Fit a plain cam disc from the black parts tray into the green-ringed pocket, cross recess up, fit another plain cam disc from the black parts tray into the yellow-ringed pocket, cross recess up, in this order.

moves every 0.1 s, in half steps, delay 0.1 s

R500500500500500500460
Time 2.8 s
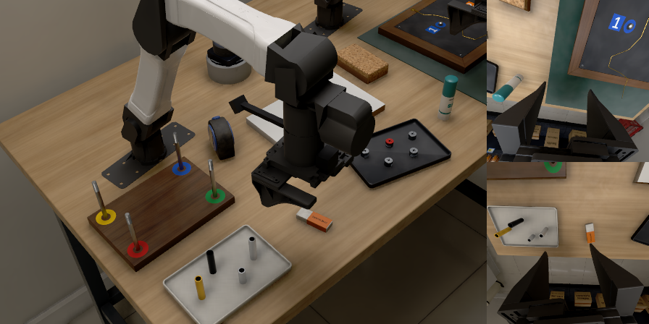C544 R499679415501600500568499573075 L599679524500600499567501574075

R510504506500494500460
R527508516498486501460
R550514532498480501479
R574520551496478501500
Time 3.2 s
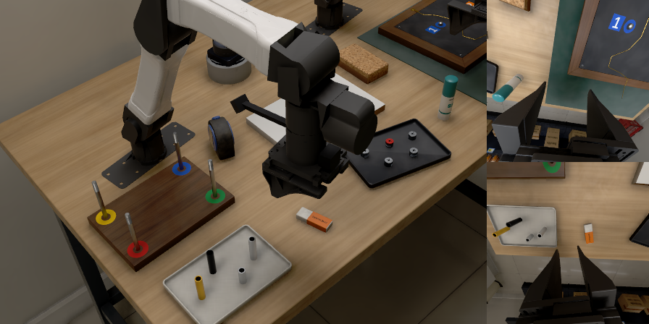C544 R501679417501600500566499575031 L599679524500600499567501574075

R588524566498476501500
R592526575499476502500
R593526579499476502500
R594526581499476502500
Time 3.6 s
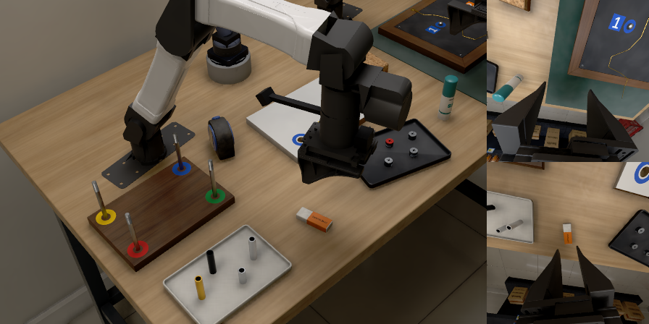C544 R513683427500600500554500584031 L599679524500600499567501574075

R596526580498474499500
R600528579497474495500
R599532577496472493500
R594538574497470495500
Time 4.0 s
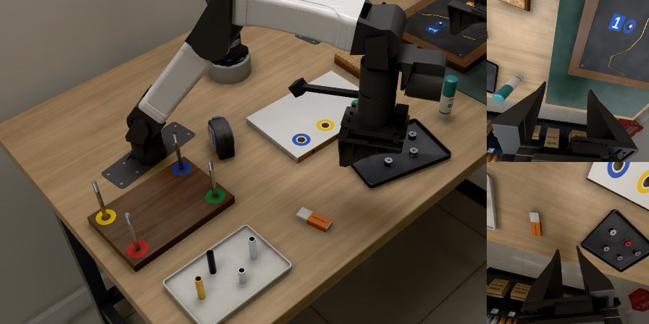C544 R529686440502600500540500592031 L599679524500600499567501574075

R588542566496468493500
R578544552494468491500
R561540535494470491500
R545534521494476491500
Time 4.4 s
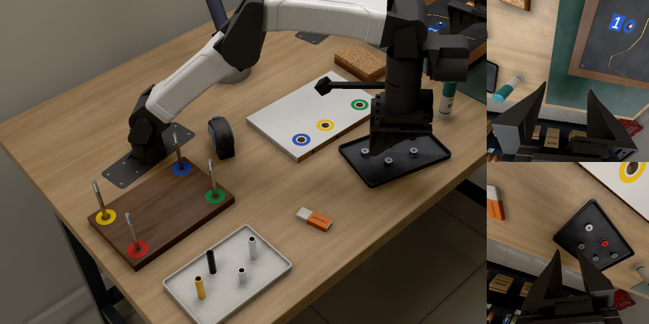C544 R542693451506600499525499597031 L599679524500600499567501574075

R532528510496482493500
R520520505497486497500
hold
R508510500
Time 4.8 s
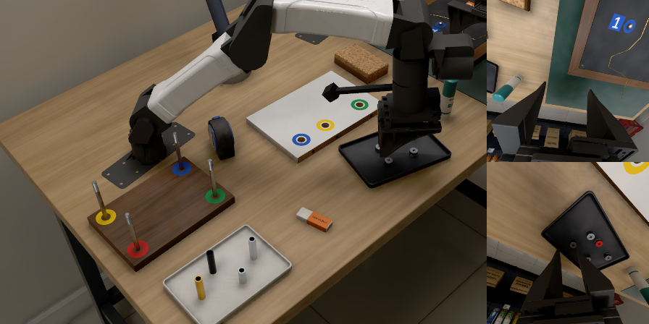C544 R547696453509600498517500599031 L599679524500600499567501574075

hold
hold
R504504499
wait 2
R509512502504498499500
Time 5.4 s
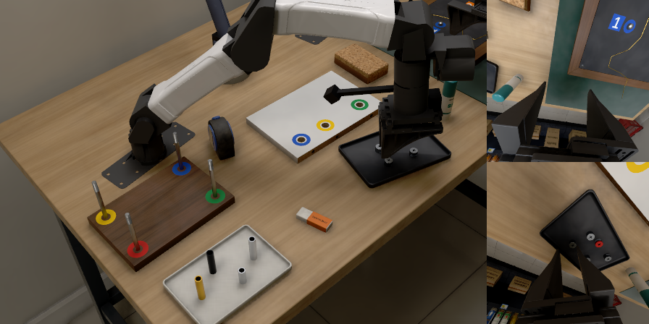C544 R547697453509600498516500599031 L599679524500600499567501574075

R514520507510498497500
R519530507512498497500
R519536509512498497500
R518536506508498498500
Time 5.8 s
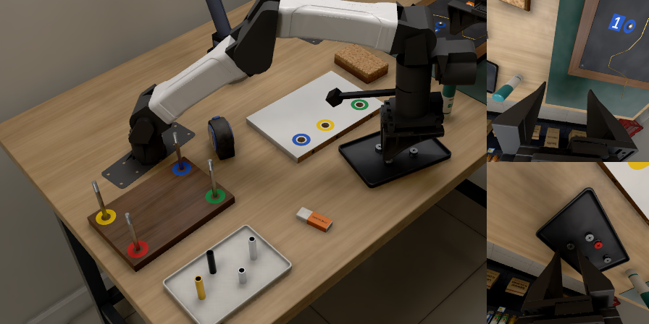C544 R548699454509600501516497599031 L599679524500600499567501574075

R517534502
R515528500502498499500
hold
R508512500
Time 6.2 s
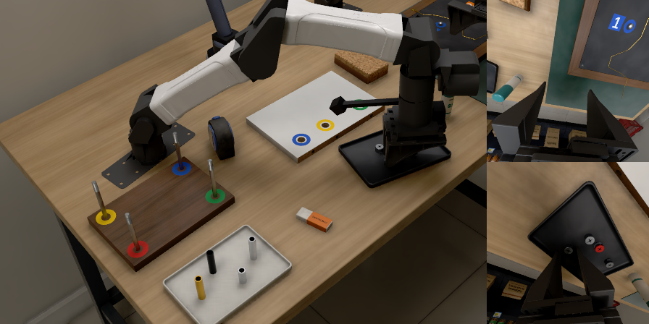C544 R550704454509600503516495599031 L599679524500600499567501574075

hold
hold
R504504501502498499470
hold
R502504501
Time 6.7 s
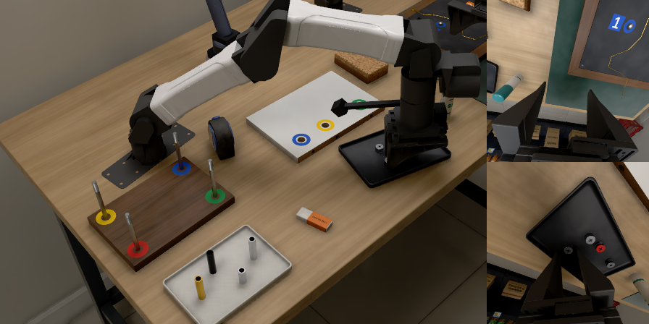C544 R550705454509600503516495599031 L599679524500600499567501574075

hold
hold
R498504501
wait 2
R500486506501492496500
R500468515500486494500
R495452536500480494500
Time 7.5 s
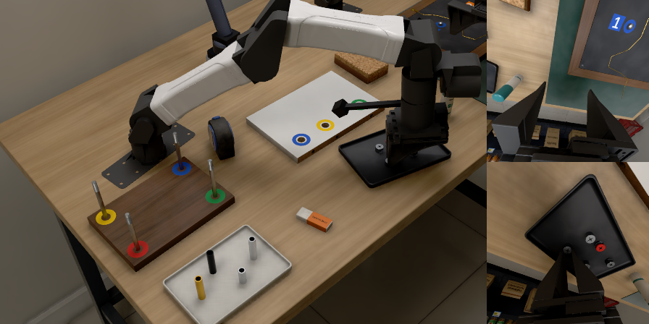C544 R551704455510599504515495599014 L599679524500600499567501574075

R495442559500478494500
R492454585500480492500
R491470600497482490500
R489482606497484490500
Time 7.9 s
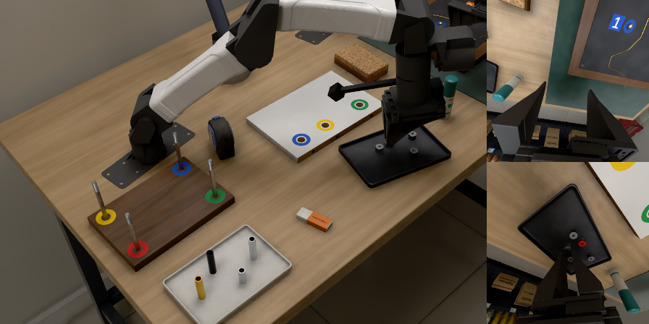C544 R550697463513599504504495600014 L599679524500600499567501574075

R496488611496484486500
R499488612498484484500
R496488611498482484500
R497492598498478486500
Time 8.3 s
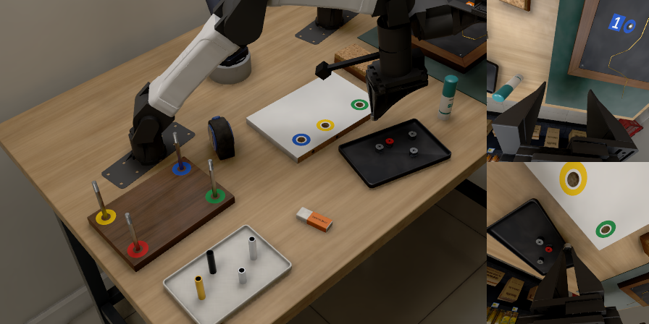C544 R547695481515599505493496600014 L599679524500600499567501574075

R498500579498476486500
R500508554499480488500
R501512535499484488500
R503512520499488490500
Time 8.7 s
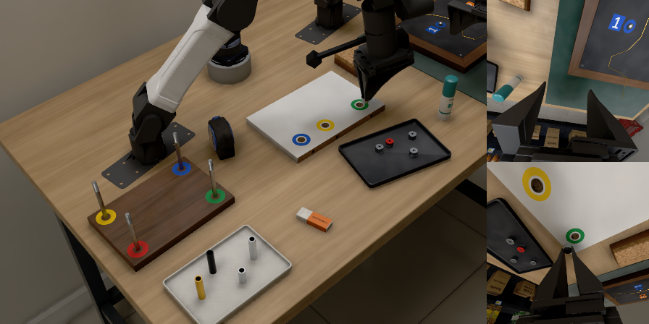C544 R545696494518598507482496598014 L599679524500600499567501574075

R503510512500490492500
R505506505
R505502503499496496500
hold
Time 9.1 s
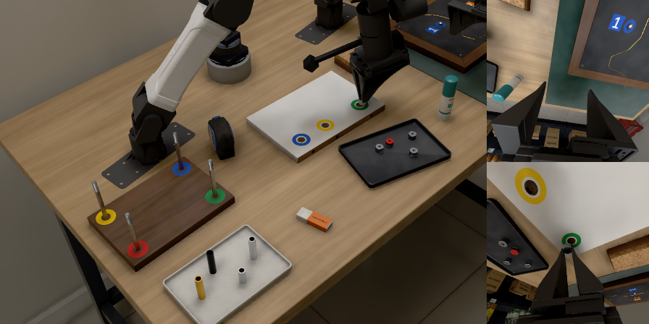C544 R544698496520598508478497597014 L599679524500600499567501574075

hold
hold
R502498499499498498500
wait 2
R503504505499496496500
R503510510
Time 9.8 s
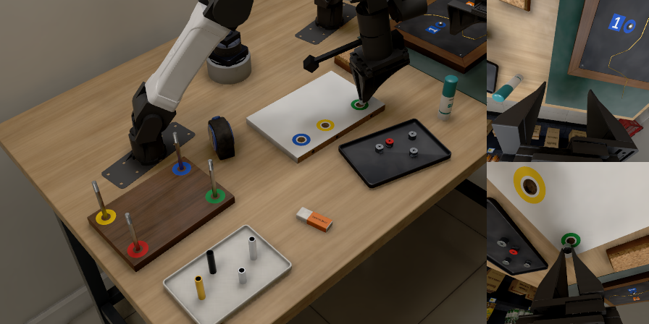C544 R544698496520598508477497597014 L599679524500600499567501574075

R503512512499494496500
R502510508
R503506503
R500506500
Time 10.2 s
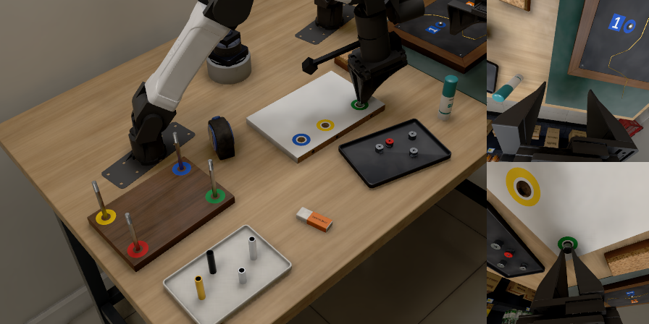C544 R543701497520598508476497597014 L599679524500600499567501574075

R495506497
R489508497499498498500
R489508497
R489508497
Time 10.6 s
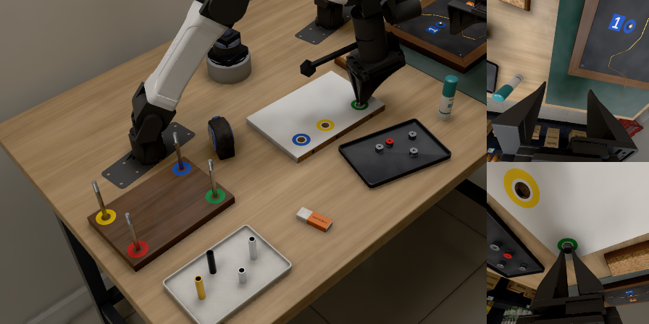C544 R543701497522597509475497597014 L599679524500600499567501574075

hold
hold
hold
R482504494496500516500
R473506493493500527500
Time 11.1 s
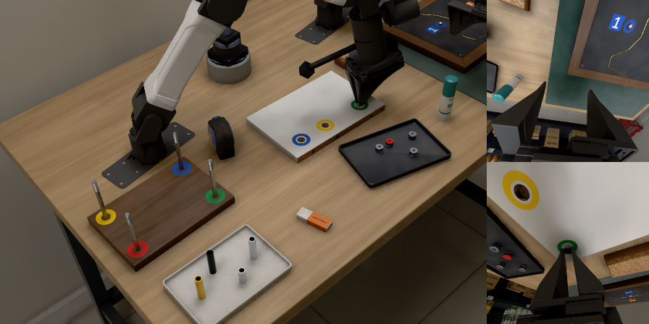C544 R542702497522597509475497597014 L599679524500600499567501574075

R484508494492500531500
R493508496493500529510
R495506497495500522508
R491504496
